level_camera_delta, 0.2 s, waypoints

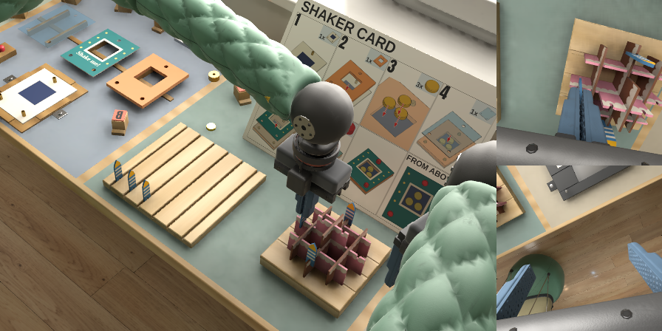R 237 620 364, 0 100 0, 61 0 -79, 110. L 133 806 663, 0 100 0, 77 0 -64, 3. Camera 903, 4 73 68, 100 -5 0

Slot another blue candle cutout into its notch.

R500500500500500500500 L500501500500500500513
